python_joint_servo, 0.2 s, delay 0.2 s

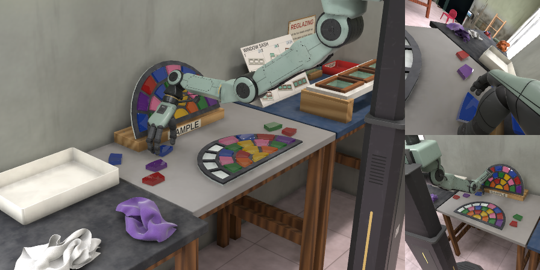R joints 7 45 44 37 -92 -93, 718 44 30, -1 0 -100, 7 100 0, 88, tips 20 3 148, 31 110 150, 8 109 150, -13 48 80. Torso joints 646. Base. Camera -467 1706 927, 48 -79 -39, -85 -52 1
arm.servo_j([0.122, 0.787, 0.773, 0.645, -1.600, -1.618])
arm.gripper.move(0.088)
arm.move_thumb(0.020, 0.003, 0.148)
arm.move_index(0.031, 0.110, 0.150)
arm.move_middle(0.008, 0.109, 0.150)
arm.move_ring(-0.013, 0.048, 0.080)
torso.move(0.646)
base.move(0.000, 0.000, 0.000)

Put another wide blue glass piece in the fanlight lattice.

arm.servo_j([0.122, 0.792, 0.739, 0.644, -1.573, -1.636])
arm.gripper.move(0.062)
arm.move_thumb(0.020, 0.014, 0.148)
arm.move_index(0.031, 0.096, 0.150)
arm.move_middle(0.008, 0.095, 0.150)
arm.move_ring(-0.013, 0.048, 0.079)
